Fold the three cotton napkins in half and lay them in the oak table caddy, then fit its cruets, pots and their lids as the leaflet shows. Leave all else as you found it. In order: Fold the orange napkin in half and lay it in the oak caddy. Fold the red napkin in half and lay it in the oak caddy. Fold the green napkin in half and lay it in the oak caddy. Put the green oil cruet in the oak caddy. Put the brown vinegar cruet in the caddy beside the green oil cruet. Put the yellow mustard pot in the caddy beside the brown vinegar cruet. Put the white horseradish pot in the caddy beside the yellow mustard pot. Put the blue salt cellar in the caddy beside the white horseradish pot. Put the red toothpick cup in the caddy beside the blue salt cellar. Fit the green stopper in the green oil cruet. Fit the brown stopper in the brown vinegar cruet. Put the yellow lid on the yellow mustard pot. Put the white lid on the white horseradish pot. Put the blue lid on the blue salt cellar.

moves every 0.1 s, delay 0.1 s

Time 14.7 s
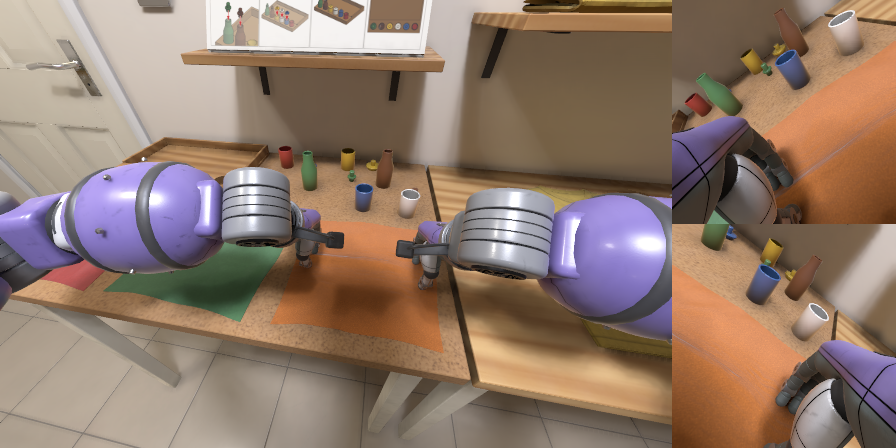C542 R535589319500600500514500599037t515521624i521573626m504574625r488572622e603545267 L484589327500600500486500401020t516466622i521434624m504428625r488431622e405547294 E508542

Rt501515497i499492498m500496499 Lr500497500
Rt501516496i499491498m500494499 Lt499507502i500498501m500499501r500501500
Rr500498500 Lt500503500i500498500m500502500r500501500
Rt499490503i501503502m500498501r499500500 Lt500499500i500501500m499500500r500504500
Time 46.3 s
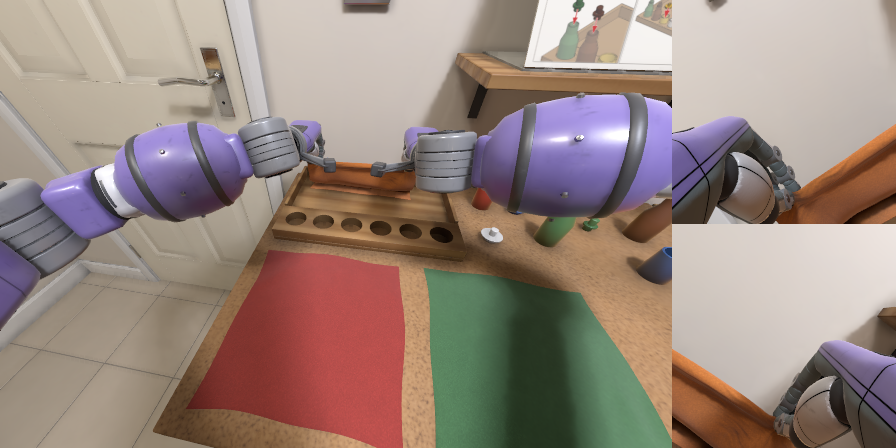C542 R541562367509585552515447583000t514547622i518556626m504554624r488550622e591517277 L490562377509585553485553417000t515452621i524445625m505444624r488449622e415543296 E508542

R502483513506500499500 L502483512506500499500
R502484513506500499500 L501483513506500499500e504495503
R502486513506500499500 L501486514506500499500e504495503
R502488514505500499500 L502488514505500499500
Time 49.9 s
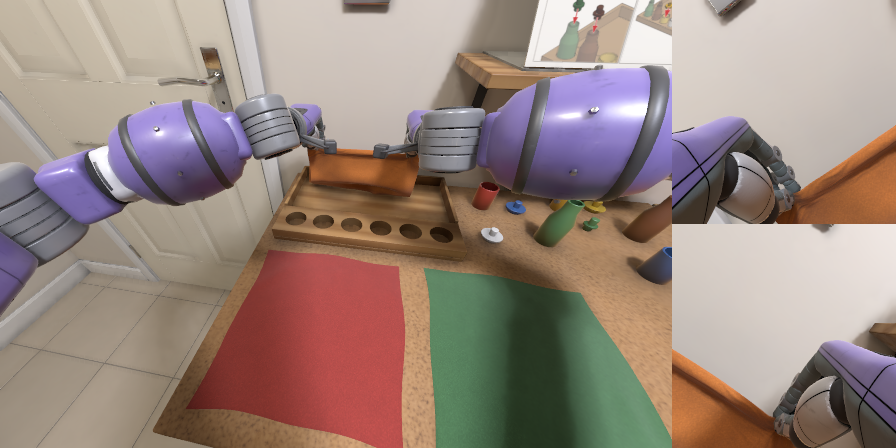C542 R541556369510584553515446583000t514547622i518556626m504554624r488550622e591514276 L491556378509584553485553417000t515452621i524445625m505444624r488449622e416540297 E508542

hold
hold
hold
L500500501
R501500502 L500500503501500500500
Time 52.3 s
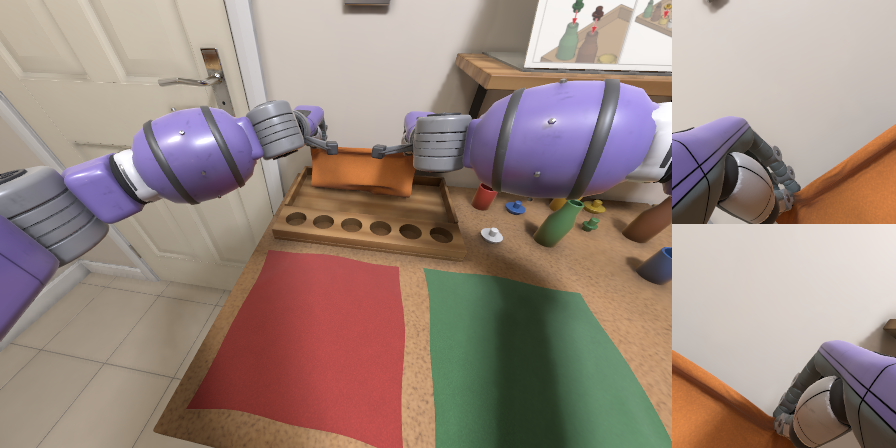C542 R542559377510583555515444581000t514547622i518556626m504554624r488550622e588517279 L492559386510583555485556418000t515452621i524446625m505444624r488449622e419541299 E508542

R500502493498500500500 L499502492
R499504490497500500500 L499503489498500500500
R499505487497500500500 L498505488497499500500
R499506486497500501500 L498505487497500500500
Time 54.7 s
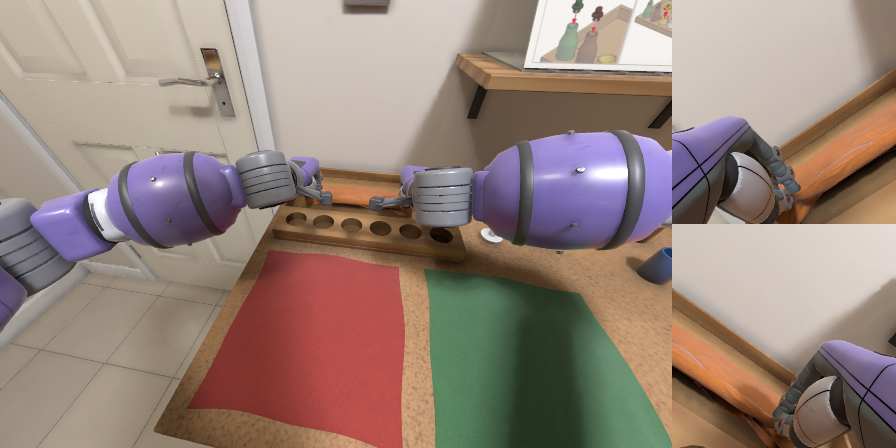C542 R539579354507593537516462591000t514547622i518556626m504554624r488550622e593521276 L489579363507592538484538409000t515452621i524445625m505444624r488449622e411547293 E508542

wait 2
R500500499 L499500499499500501500
R500500498 L499500498
R501500497499500500500 L499499497
R500499495 L499499496499500500500
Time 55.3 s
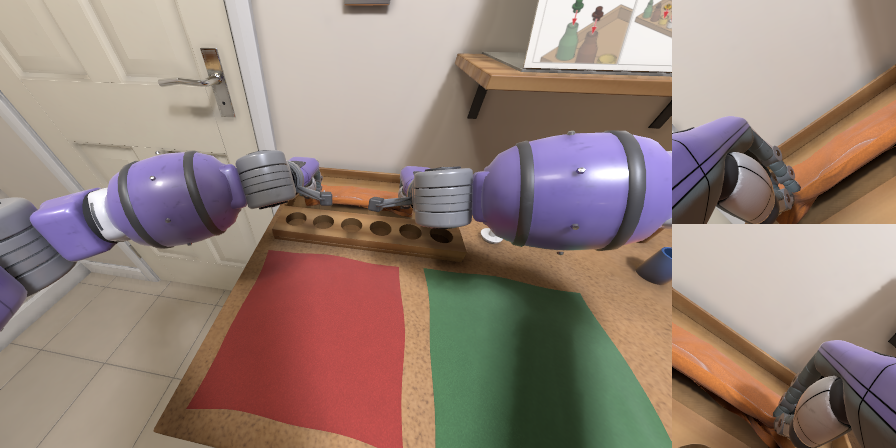C542 R539579354507593537516462591000t514547622i518556626m504554624r488550622e594521276 L488579363507593537484538409000t515452621i524445625m505444624r488449622e411547293 E508542

R500499494499500500500 L499500495
R500499495 L499500495499500501500
R500500497499501500500 L499500496e499495501
R500500498 L499499498499500500500
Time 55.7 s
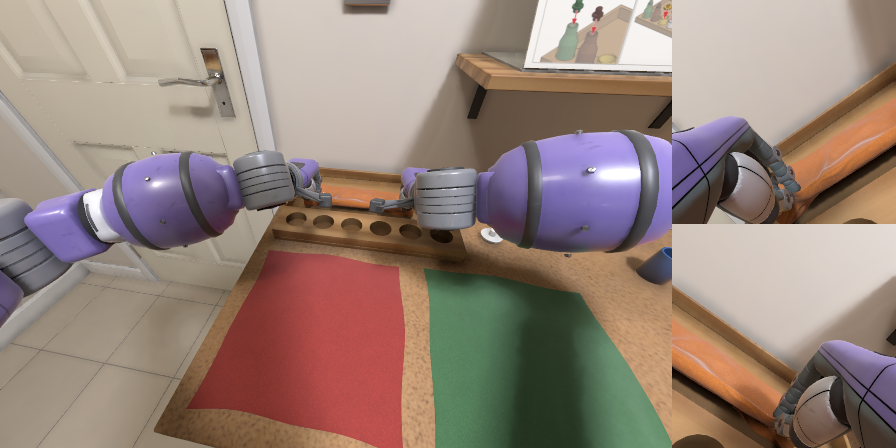C542 R539579351506593536516463592000t514547622i518556626m504554624r488550622e594520275 L488579361506593536483536408000t515452621i524445625m505444624r488449622e410547292 E508542

R500500498499500500500m500493496 L499499499
hold
hold
hold
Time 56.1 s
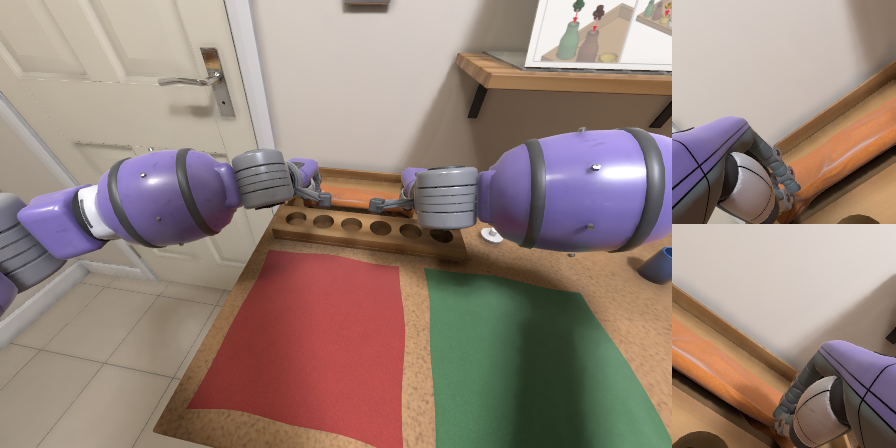C542 R538578351506593535517464592000t513547622i518556626m503554624r488550622e594520275 L488578360506593535483536408000t515452621i524445625m505444624r488449622e410545292 E508542

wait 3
Rt505522488i502481492m501493497 Lt504480490i496516493m500508497
R500500501t504512494i502487495m501496498r500503500 Lt502490495i496510496m500505498r500498500
Rt502495500i502498498m501502500r500507500 Lt500506501i496500499m499499500r500493500
Rt500487503i501504500m501505501r500510500 Lt500514503i497495500m499496500r500492500
Rt501487503i501503500r500507500 Lt501515503i498495500r500493500
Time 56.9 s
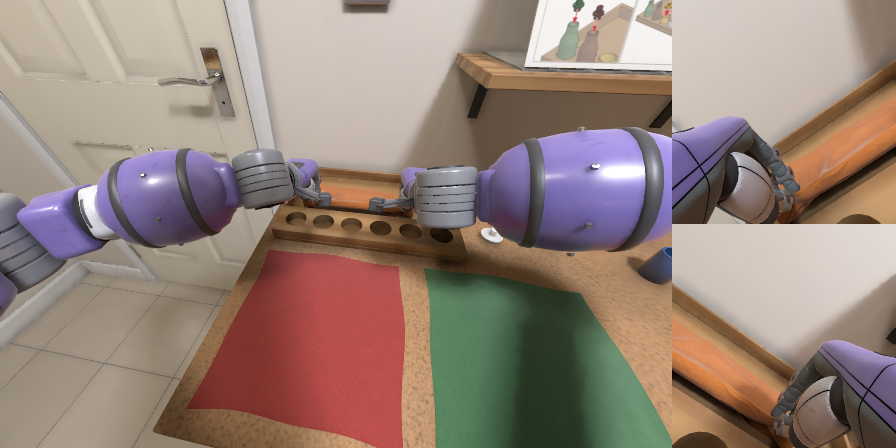C542 R538578351506594535517465592000t515546622i520556626m504554624r488553622e594520275 L488578360506593535483536408000t514453621i523445625m504444625r488447622e410545292 E508542

Rt501485502i501507500m500508501r500507500 Lt501516503i499492501m500494501r500493500
Rt500493501i500505500m500505500 L500500500t500507501i499495500
Rt500497500i500503500 Li500498500
hold
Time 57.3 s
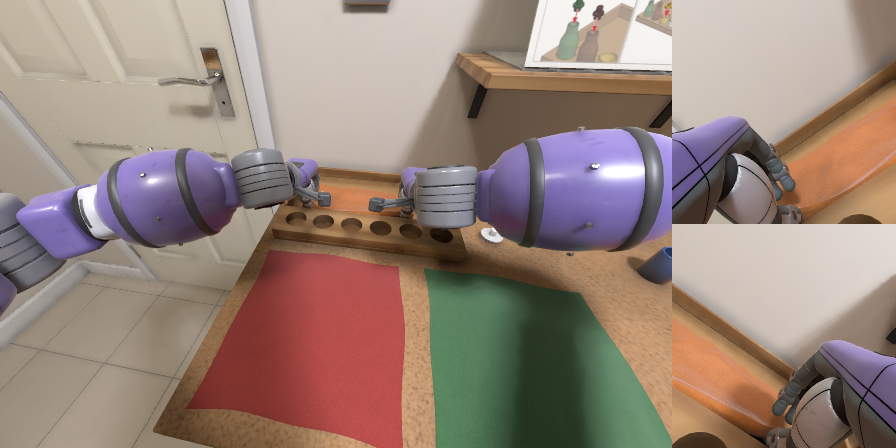C542 R539578351507593535517464592015t515532624i521562625m504562625r488562622e594520275 L488578360506593535483536408016t515469624i521437626m504438625r488438622e410545292 E508542

Rt499498500
Rt499494500i500503500m500503500r500503500 L500500500t500505500i500497500m500497500r500497500
Rt499493500
R500500500t500492501 Lt499506500
Rt500492501 L500500499t499506501
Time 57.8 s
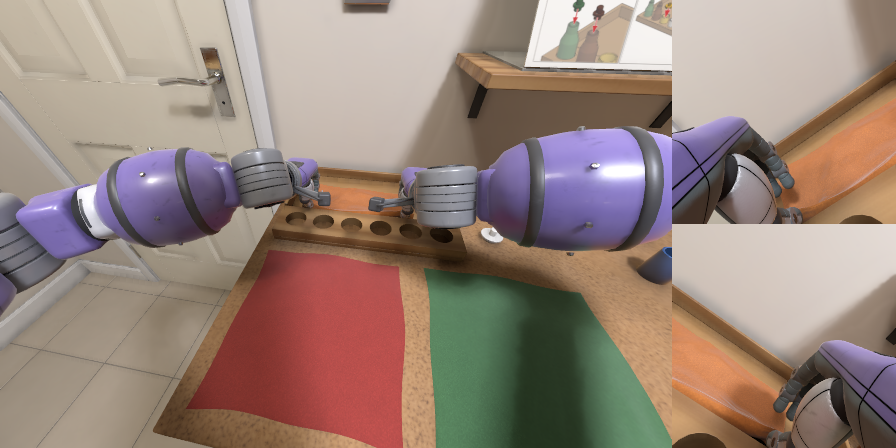C542 R538578351506593535517464592020t515531623i521565625m504566625r488566622e594520275 L488578360506593535483536408020t515470624i521435625m504435626r488434622e410545292 E508542

Rt500489501i500503500m500503500r500504500 Lt499510501i500497500m500497500r500497500
R499500499t500488501 L500500499t499510501
Rt500487501 L500500500t500511501
Rt500488502 Lt500511501r500499500
R500500499t500484502i500503500m500503500r500503500 L500499499t500514501i500496500m500496500r500496500
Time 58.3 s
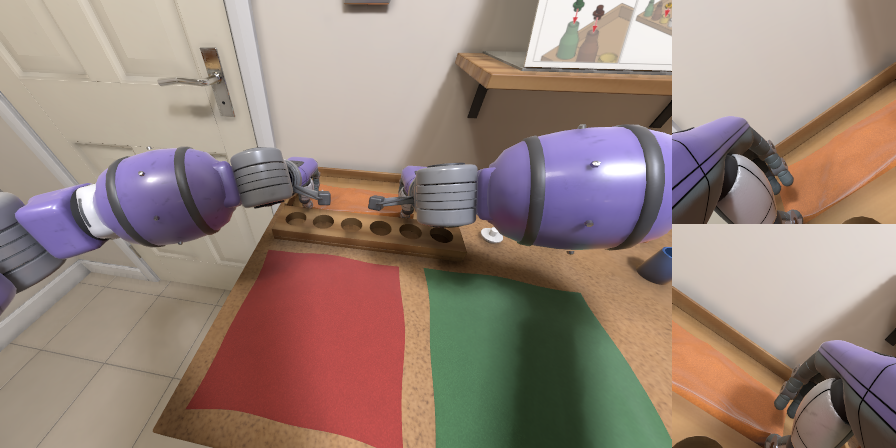C542 R538578351506593535517464592026t515528623i521568625m504569625r488570622e594519275 L488578360506593535483536408025t515472623i521432625m504432626r488431622e410545292 E508542

R500496498t500483502 L500496497499500501500t499515501
R499492496499500500500t500481501i500505500m500505500r500504500 L500492496498500501500t499516501i500496500m500496500r500496500
R499488494498500500500t499482500i500504500m500504500r500504500 L500487496498500500500t499515501i500496500m500496500r500496500
R500483494496500501500t500493499i500504500m500504500r500504500 L499482495497500500500t500506500i500496500m500495500r500496500
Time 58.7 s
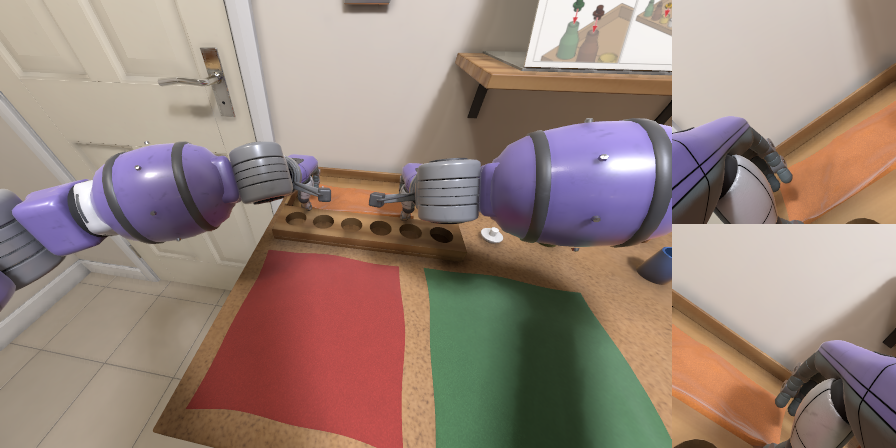C542 R538576350506594535517465592042t515515625i521572625m504572625r488573622e594518274 L488576359506594534483534408041t514484624i521428625m504428626r487427622e410544293 E508542

R499480492495500501500t500503500i500505500m500505500r500505500 L498480492495500501500t501498500i500495500m500495500r500495500
R498479489494500501500t500504500i500507500m500507500r500507500 L498479489494500502500t501497500i500494500m500494500r500494500
R498478486492500501500e503480492 L498478485492500502500i500494500m500495500r500494500
R498478483491500501500t500499500i500505500m500505500r500505500 L498478483491500501500t500501500i500495500m500495500r500495500
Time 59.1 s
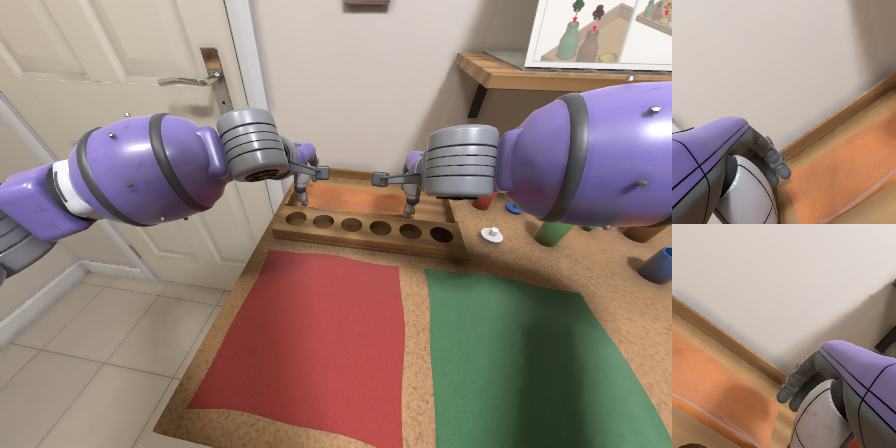C542 R538568347505596528517471594052t515511624i521578625m504578625r487579622e595513272 L487568356505596528483528406051t515488625i521422625m504422626r487422622e409540293 E508542

R497480481491500501500t500499500 L498480481491500501500t500502500
R497484480491500501500t500498500i500503500m500503500r500503500 L496484480491500502500t500503500i500497500m500497500r500497500e498484500
R498487480492500502500 L494487480492500502500
R498488478492500502500t500498500i500502500m500502500r500502500 L492488479492500501500t500502500i500498500m500498500r500498500
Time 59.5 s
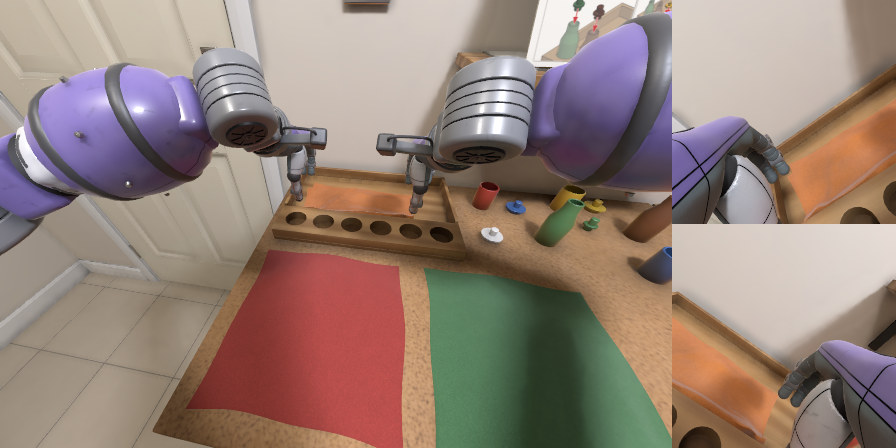C542 R536560338503599516518484597058t515510624i521583625m504583625r487584622e596506269 L486560347503599515482516403057t515489625i521417625m504417626r487416622e409533294 E508542

R497489476492500501500 L490489477492500501500
R496492477493500501500e503497496 L489491478493500502500i500499500r500499500
R497494480494500501500e504504498 L490494481494500502500
R498497484495500500500 L492497485495500501500
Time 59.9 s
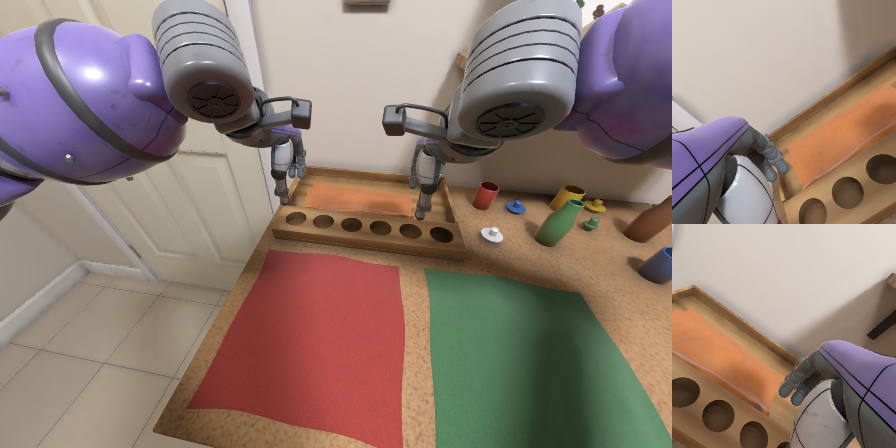C542 R535555328501600505518495598061t515508624i521585625m504585625r487586622e598503266 L481555338500600505482505402061t515491625i521415625m504415626r487415622e406530292 E508542

R499499489497500500500 L494499490
R499499494498500500500 L496499495
L499500498499500500500
R500500500
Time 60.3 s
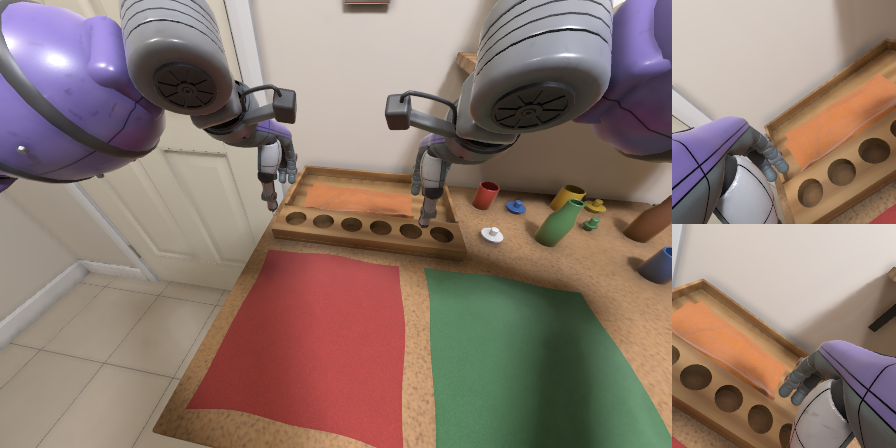C542 R534554323500600500518500598062t515508624i521585625m504585625r487586622e599504266 L478554333500600501482501402061t515491625i521415625m504415626r487414622e404529290 E508542

hold
hold
B497501500
B487505500
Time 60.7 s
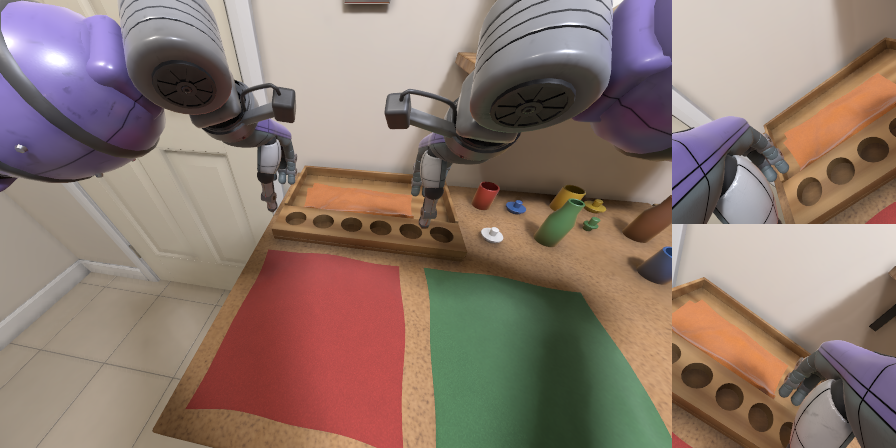C542 R534554323500600500518500598062t515508624i521585625m504585625r487586622e599504266 L478554332500600500482500402061t515491625i521415625m504415626r487414622e404529290 E508542

B473511500
B461516500
L498498497 B455518500
B457517501
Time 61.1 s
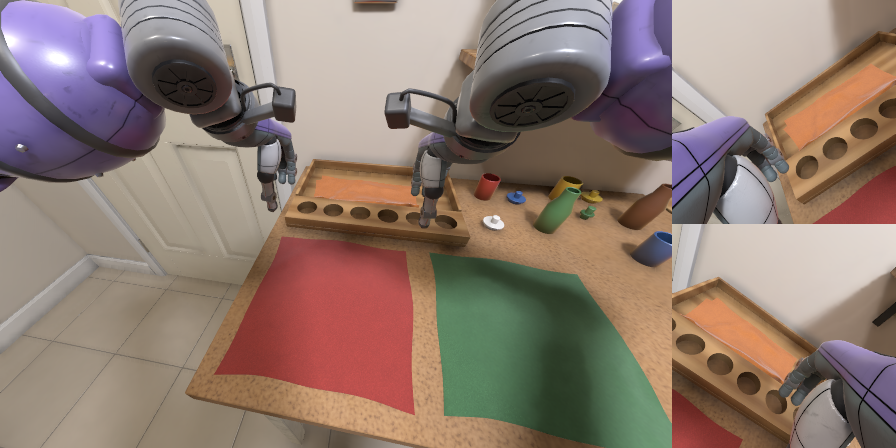C543 R530553320500600500516500599062t515508624i521585625m504585625r487586622e597503267 L474553329500600500484500401061t515491625i521415625m504415626r487414622e402528288 E508542

B466513501
B482507500
hold
hold
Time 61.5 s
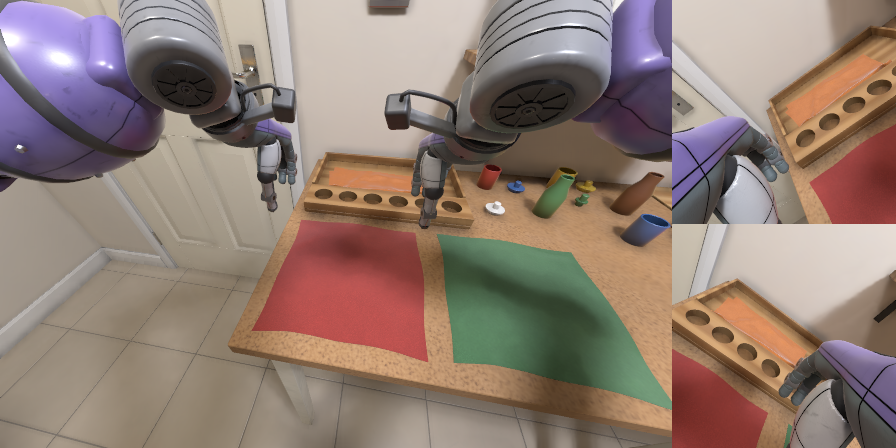C542 R536558323501600500517500599062t515508624i521585625m504585625r487586622e602507267 L480558332500600500483500401061t515491625i521415625m504415626r487414622e407533290 E508542

hold
hold
hold
R500500500
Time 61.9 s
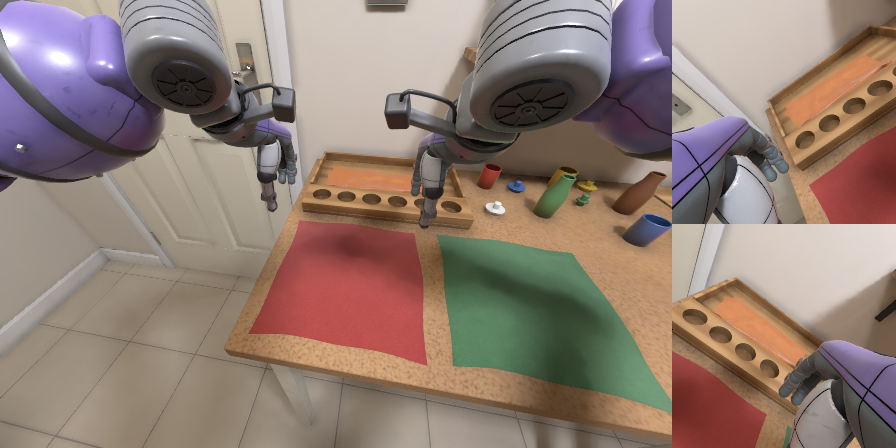C542 R536558322501600500517500599062t515508624i521585625m504585625r487586622e601507266 L480558332500600500483500401061t515491625i521415625m504415626r487414622e406533289 E508542

hold
hold
R500502497 L500502497
R499504495t500501500r500499500 L501504494r500501500
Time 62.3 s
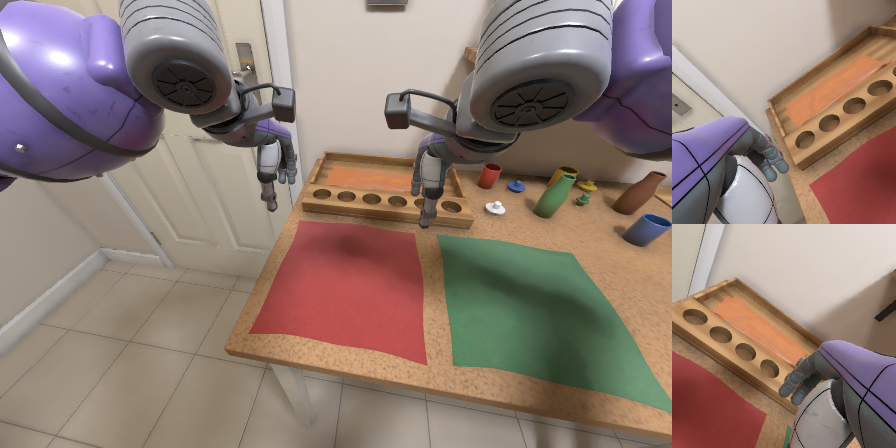C542 R536558322500600500517500599062t515508624i521585625m504585625r487586622e601507266 L480558332500600500483500401061t515491625i521415625m504415626r487414622e406532289 E508542

R499508490i500499500m500499500 L502508490t500495500i500503500m500502500
R499512486t500503500i500497500m500497500r500497500 L503512485t500498500i500502500r500502500
R498517482t500505500m500499500 L503517480t500497500i500502500r500502500
R498521480t500502500m500498500 L503521479t500492499i500505500m500504499r500503500
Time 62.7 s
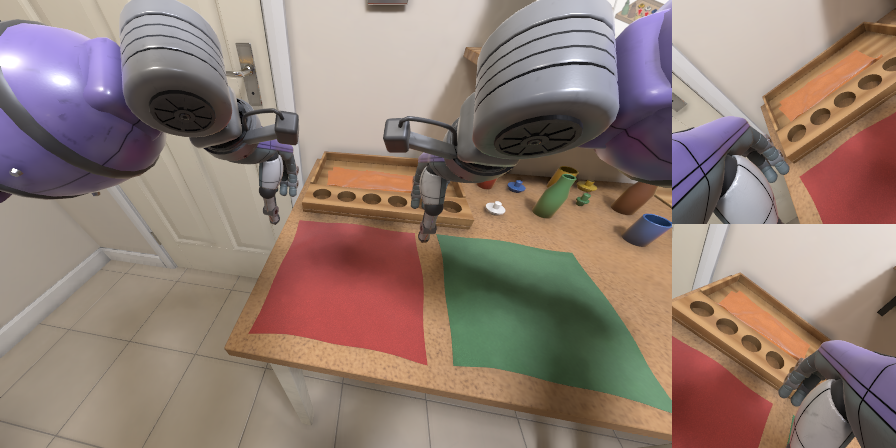C542 R536562317500600500517500599058t515510624i521583625m504583625r487584622e602508266 L481562326500600500483500401057t515489625i521417625m504417626r487416622e405534288 E508542

R498523481500499500500t500503500i500498500r500498500 L503524480t500499500i500501500m500501500
R498524484t500508500i500495500m500497500 L503524483500499500500t500494500i500504500m500503500r500502500
R499526487t500501500i500499500m500499500 L503525486t500503500i499500500m500501500
R499526490500500501500t500505500i500497500m500498500 L502526490t500502500i500501500
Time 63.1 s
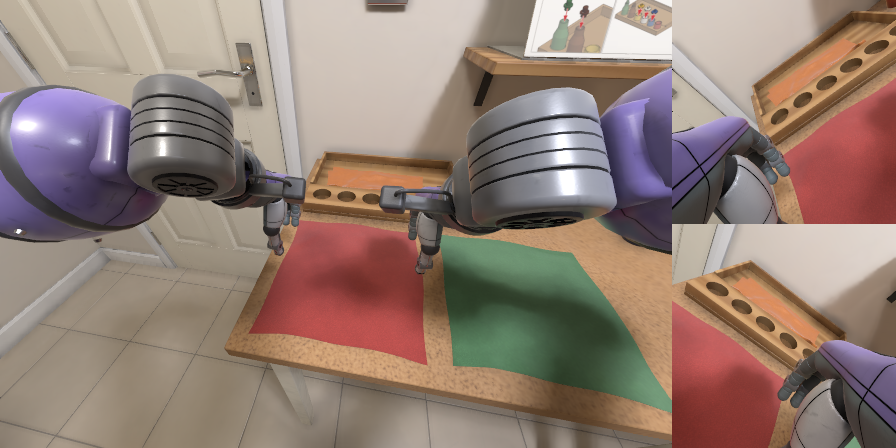C542 R535572310501600500516500599049t515516624i521579625m504581625r487582622e603513266 L482572318500600500484500401049t515484624i521420625m504419626r487418622e404539287 E508542

R499526495t500496500i500502500m500499500e500511504 L501527494i500499500e498510497
R500527498t500497500i500501500 L500527497
R500524499 L500523500
R500520499 L500520500
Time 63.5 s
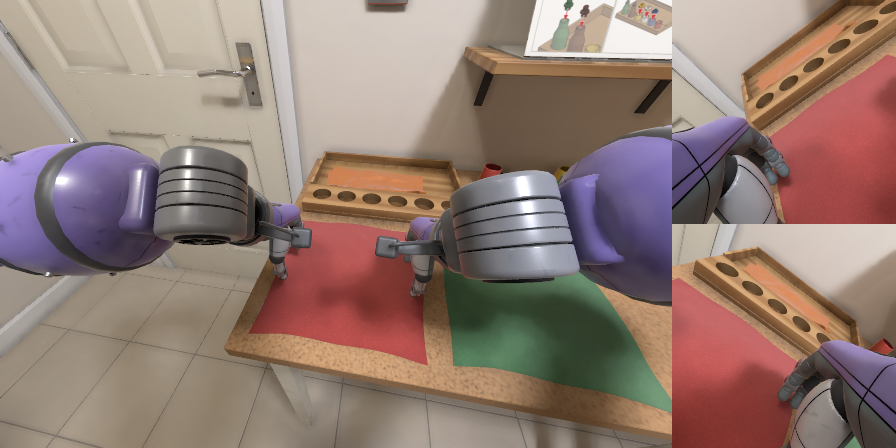C542 R535583308500600500516500599051t515514624i521580625m504580625r487581622e604518268 L483583316500600500484500401052t515487624i521420625m504420625r487419622e404543286 E508542

R500513500 L500514500
R500508500 L500508500
R500504500 L500503500
hold
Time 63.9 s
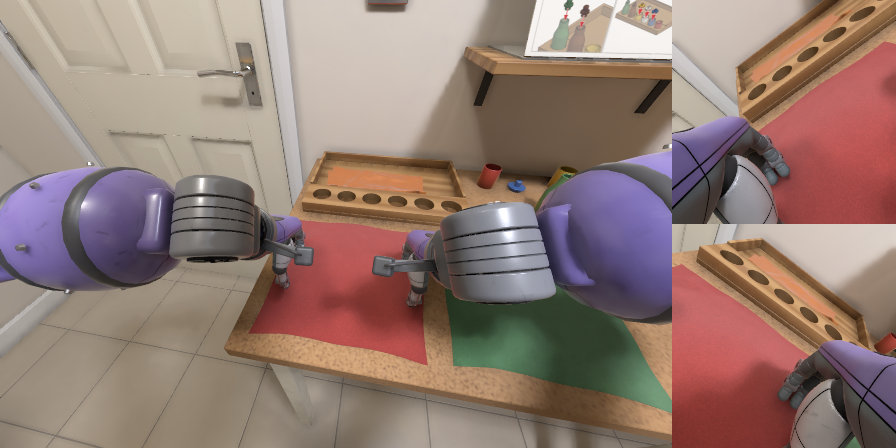C542 R534588308500600500516500599052t515513624i521580625m504580625r487581622e603522269 L483588316500600500484500401052t515487624i521420625m504420625r487419622e403547285 E508542

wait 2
L500501501
R500501501
R500502501 L500503500
R500503501 L500504500
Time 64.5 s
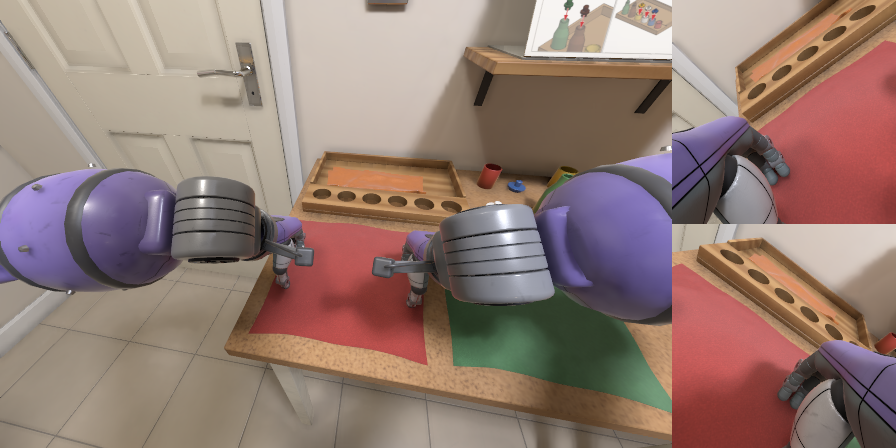C542 R534589308500600500516500599052t515513624i521580625m504580625r487581622e603522269 L483589316500600500484500401052t515487624i521420625m504420625r487419622e403547285 E508542

R500503500
L500502501
hold
hold
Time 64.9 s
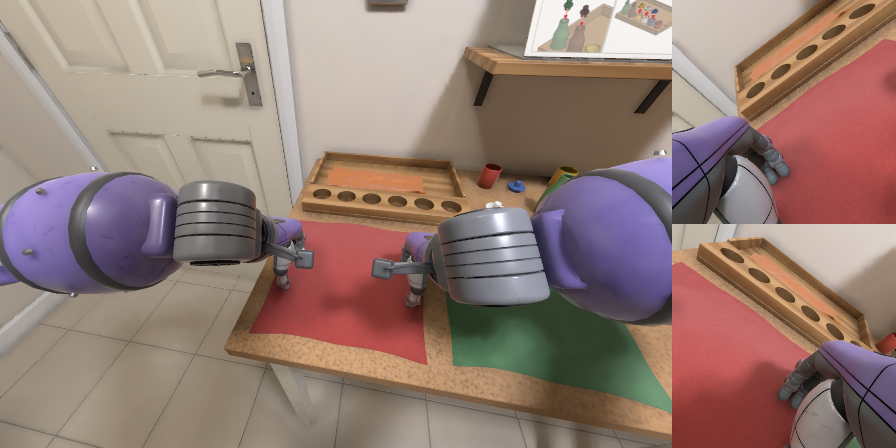C542 R534590308500600500516500599052t515513624i521580625m504580625r487581622e603523270 L483590316500600500484500401052t515487624i521420625m504420625r487419622e403548285 E508542

Rt500502500i500498500m500498500r500498500 Lt500498500i500501500m500501500r500502500
Rt500505500m500499500r500493500 Lt500495500i500502500r500507500
Rt501509499i499495499m500497499 Lt501490499i500505500m500502500
Rt501512498i499494499m500496499 Lt501487499i500507500m500503500
Rt501512498i500493499m500495499r500497500 Lt501487498i500508499m500504500r500503500
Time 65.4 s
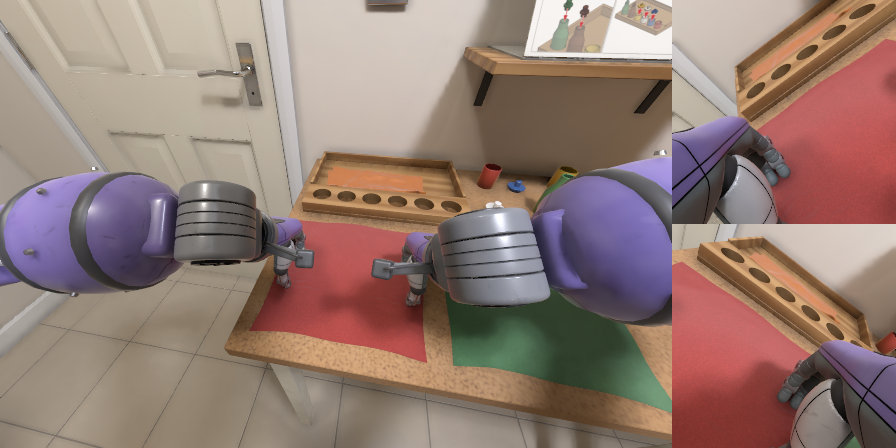C542 R534590308500600500516500599045t515518624i521577625m504579625r487575622e603523270 L483590317500600500484500401045t515482624i521422625m504422625r487425622e403548285 E508542

R501501501t500509499i500495500m500496500r500497500 Lt500490499i500509499m500505500r500504500
Rt500503500r500496500 Lt500496500m500504500r500505500
Rt499492502i500503501m500499501r500502500 Lt500500501i500503500r500503500
Rm500500501 Lt500505500i500498500m500501500r500499500
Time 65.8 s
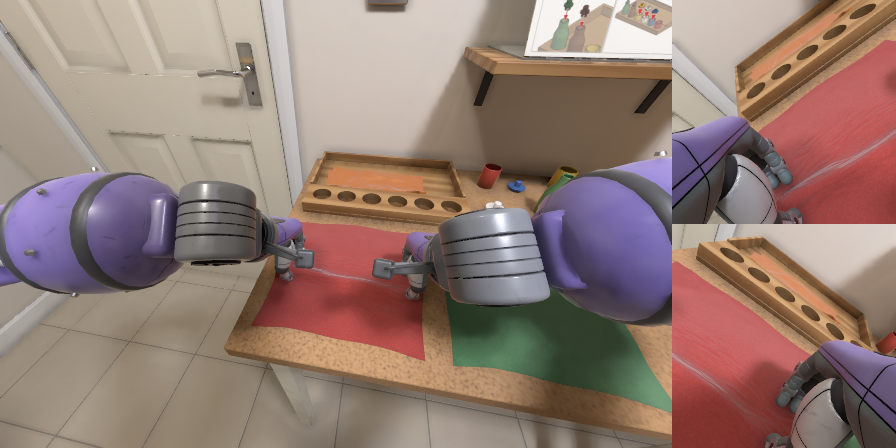C542 R535590308500600500516500599030t516528623i521572625m504574624r488572622e603523269 L483590317500600501484500401027t516471623i521431624m504426625r487429622e403548285 E508542

Ri500504501 Lt499508501i500495501m500500501r500496500
Rt500494500 Lt499509501i500495501m500499501r500495500
Rt500494500i500502500 Li500496501
Li500496500
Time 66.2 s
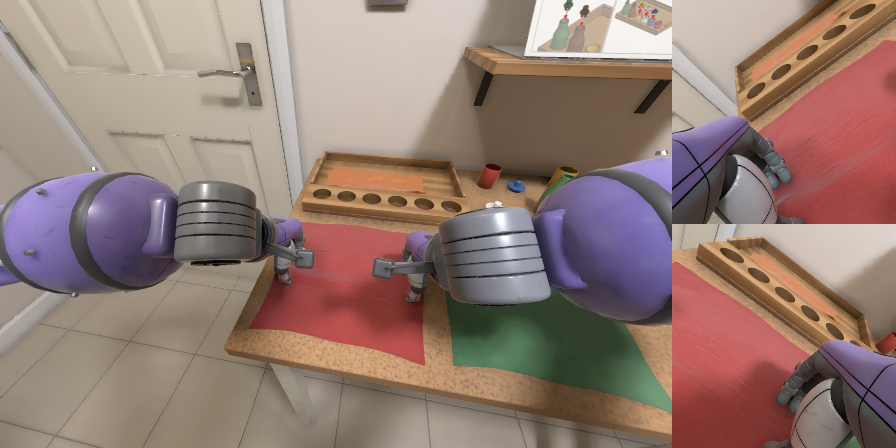C542 R535590308500600500516500599039t515520624i521575626m504575625r487575622e603523269 L483590317500600501484501401037t515479624i521428625m504426625r487426622e403548285 E508542

R500500500t500498500 L500500500500500500500
Lm500499500
Rt500500501m500501500
Rt500501500i500499500 Li500501500
hold
Rt500503500i500498500m500498500r500498500 Lt501499500i500502500m500502500r500502500
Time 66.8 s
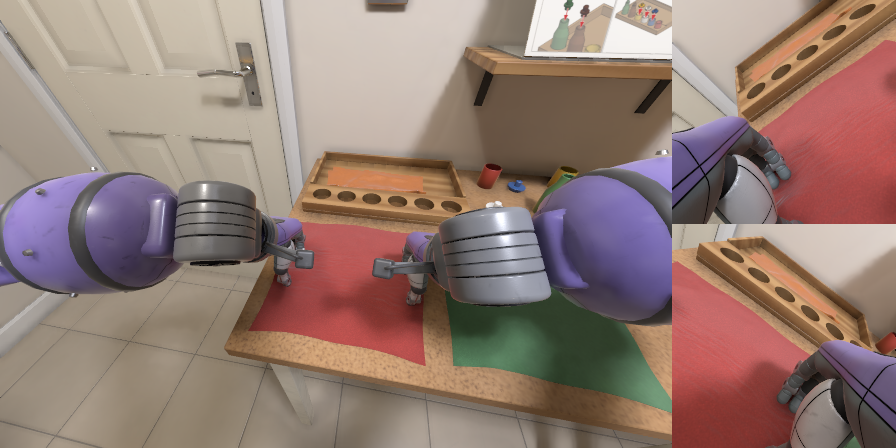C542 R535590308500600500516500599043t515518624i521576625m504575625r487575622e603523269 L483590316500600501484501401041t515481624i521424625m504425625r487425622e403547285 E508542

Rt500504500m500499500r500495500 Lt501497500i500501500m500501500r500505500
Rt501511498i500495499m500497499 Lt501491499i500503500m500502500
Rt501517496i500491498m500495499r500496500 Lt501486497i500506499m500503499r500504500
Rt501516496i500491498m500495499r500497500 Lt501486497i500507499m500504499r500503500
Rt500510498i500493499m500496500r500497500 Lt500490498i500507499m500505499r500503500
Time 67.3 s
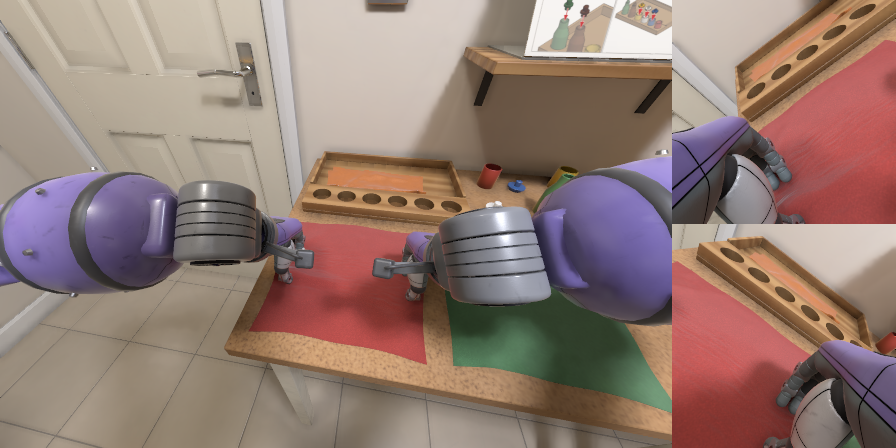C542 R535590308500600500516500599028t516528623i521570625m504572624r487570622e603523269 L483590316500600501484500401030t516473624i521428625m504427625r487429622e403547285 E508542

Rt499491503i500504502m500501501r500500499 Lt499507502i500499501m500500501r500500499
Rt499490503i500504502m500501501r500498500 Lt499507502i500498501m500499501r500502500
Rt499491503i500502501m500499501r500499500 Lt499508502i500499501m500500501r500501500
Rt500499501m500499500r500496500 Lt500501500r500504500
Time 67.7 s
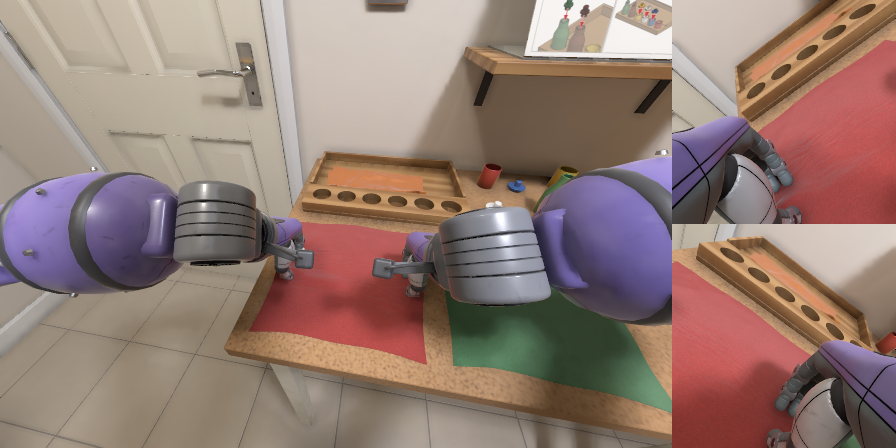C542 R535590308500600500516500599025t515529623i521569625m504570625r487568621e603523269 L483590316500600501484500401025t515471623i521431625m504430625r487431621e403548285 E508542

Rt501506499i500496499m500498499 Lt501494499i500503499m500502499
R500501500t500499500i500499500m500498500r500501500 Lt501488498i500506499m500503499
Rt500500501i500499500r500501500 Lt501488497i500506498m500503499
Rt499500500i500501500m500501500r500498500 Lt501486496i500508498m500504499r500501500
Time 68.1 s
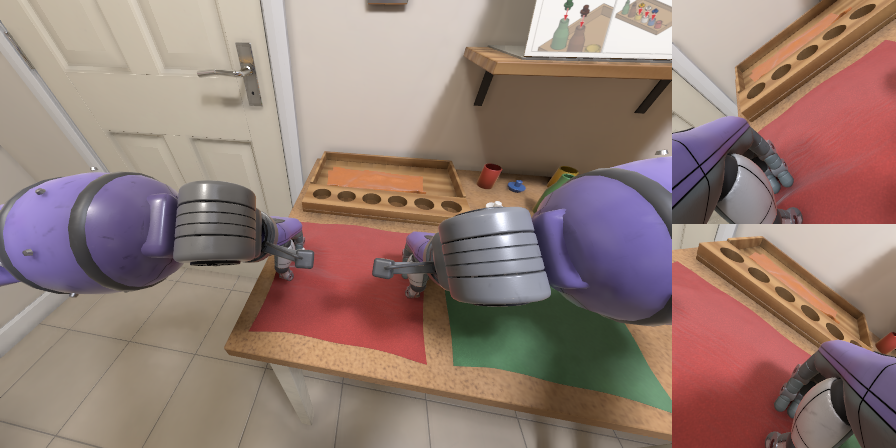C542 R535590308500600500516500599022t515530624i521566625m504568625r487565621e603523269 L483590316500600501484501401019t516468623i521434625m504431624r487435621e403547285 E508542

Rt500507498i500497499m500499499 Lt499509502i500498501m500500501r500499500
Rt501513496i500493498m500497499r500496500 Lt499509503r500501500
Rt501513497r500498500 Lt499511504i500496502m500500501
Rt502515495i500491498m500495499 Lt500503501m500499500r500503500
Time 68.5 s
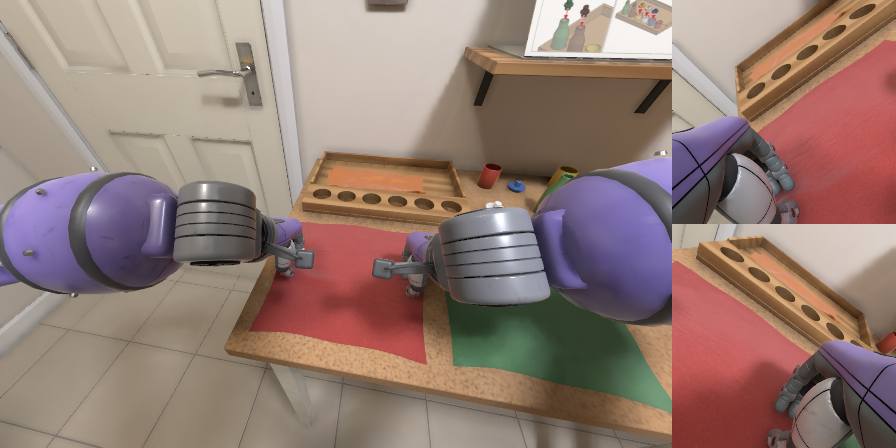C542 R535590308500600500516500599015t515535622i521564624m504567624r487563621e603523269 L483590316500600501484500401016t515466623i521436625m504433625r487435621e403548285 E508542

Rm500496499r500499500 Lt501495499i500503500m500502500r500503500
Rt499486504i500505502m500499501r500502500 Lt501489497i500506498m500503499r500503500
Rt498485506i500506503m500501502r500500501 Lt501489497m500504499
Rt499489504i500505502m500503501r500497500 Lt501489496i500506498m500504499r500502500
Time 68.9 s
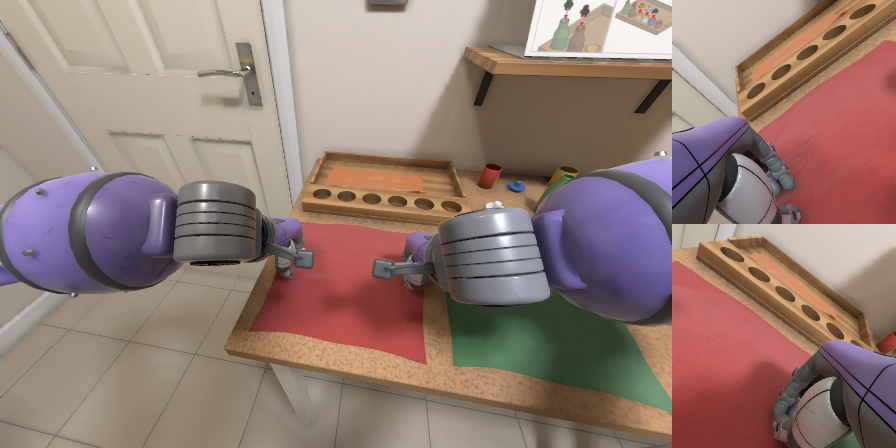C542 R535590308500600500516500599000t517545620i521558623m504562624r488562621e603523269 L483590316500600501484501401013t516464623i521438625m504435625r487439621e403547285 E508542

Rt500503500i500499500m500501500 Lt500493498
Rt500497500i500499500m500498500r500500499 Lt499510503i500496502m500499501r500498500
Rr500502500 Lt499510504r500501500
Lt499511503i500496502m500500501r500498500
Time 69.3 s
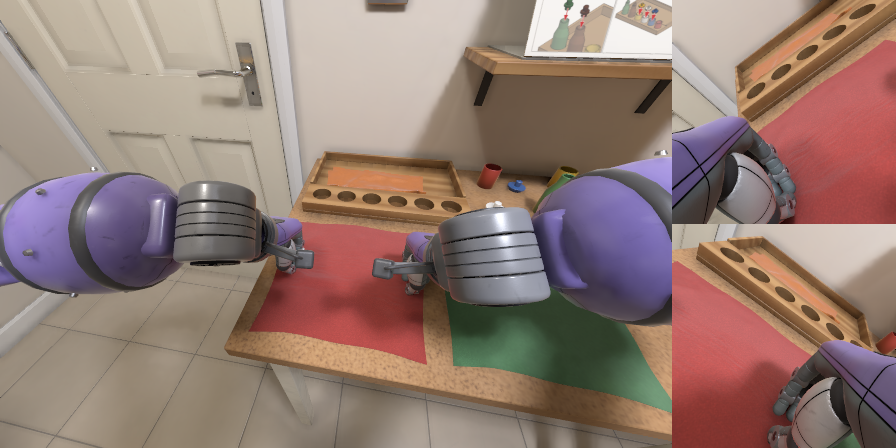C542 R535590308500600500516500599012t515536624i521562625m504564625r488560621e603523269 L483590316500600501484500401001t516457621i521442624m504438624r487440621e403548285 E508542

Rt500500501i500499500r500499500 Lt500503501i500500501r500501500
Rt500502500r500495500 Lt500499500i500501500m501500500r500503500
Rt501509498i500495499m500498500 Lt501493499i500503499m500501500
Rt501515495i500491498m500495499r500496500 Lt501489497i500506498m500502499
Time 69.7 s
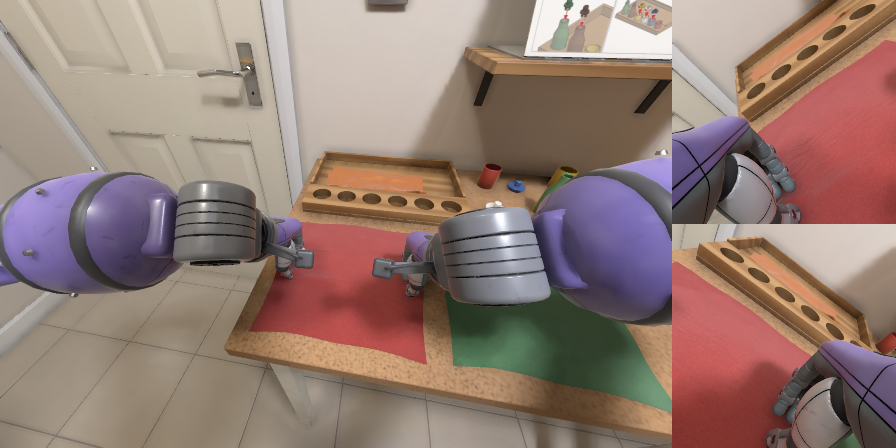C542 R535590308500600500516500599013t515533624i521561625m504562625r487560622e603523269 L483590316500600501484501401012t515466624i521439626m504438625r487440621e403547285 E508542

Rt501516494i500491497m500495498 Lt501489497m500503499
Rt501512495i499493497m500495498r500498500 Lt501488496i500507498m500504499r500501500
Rt501505498i499496498m500498499r500498500 Lt501490496i500506498m500504499
Rt499492504i500501502m500500502r500501500 Lt501486494i499509497m500504499r500502500
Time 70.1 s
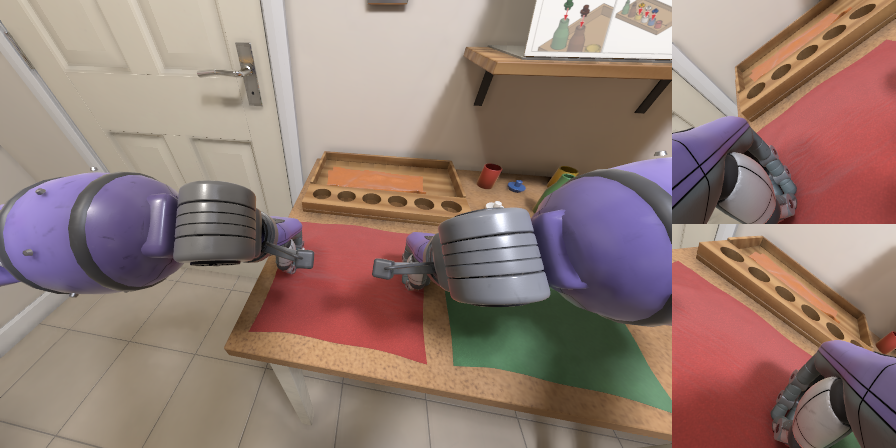C542 R535590308500600500516500599000t516545620i521555624m504556623r487556622e603523269 L483590316500600501484500401000t516455621i521444624m504440624r488443621e403548285 E508542

Rt500496502i500501500m500502501r500499500 Lt501488495m500503499
Rt500492503i501503501m500502501r500501500 Lt501490496
Rt500500501i501500500m500500501r500498500 Lt502492497i500509497r500502500
Rt501508498i500495499m500497500r500497500 Lt500511504i501500501m500500502r500499500
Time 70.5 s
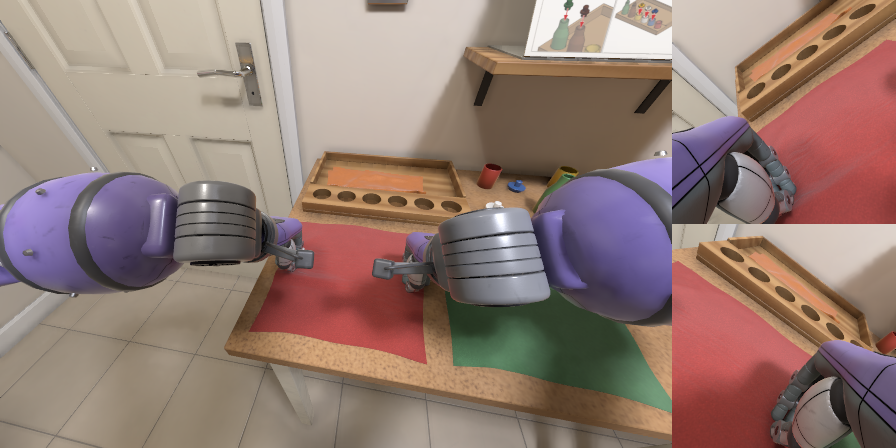C542 R535590308500600500516500599001t515540623i521556624m504557624r487555622e603523269 L483590316500600501484500401000t515452621i520444624m504444623r488445621e403548285 E508542

Rt500499501i500499501m500499501r500501500 Lt501504502i500501500m500498501r500501500
Rt500502500i499500500m500499500r500498500 Lt500509503i500500501m500498502r500498500
Rt500495502i500502501m500501501r500503500 Lt500501501i500501500m500499501r500502500
Lt500496499i500503499m500502500r500503500
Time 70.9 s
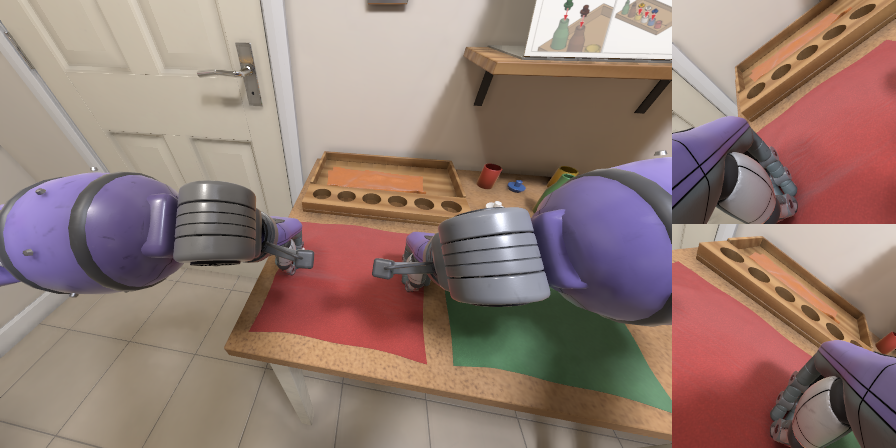C542 R535590308500600500516500599000t515541624i521555625m504555625r487555622e603523269 L483590316500600501484501401000t515458623i521444625m504443625r487445621e403547285 E508542

Rt500500501i500500501m500499501r500497500 Lt501490497i500505498m500503499r500504500
R500501500t500504500i500495500m500495500r500495500 Lt502482492i499510496m500506497r500503500
Rt500505500 Lt504474486i499515493m500508496
Rt500505500i500494500m500494500r500494500 Lt504475487i499516493
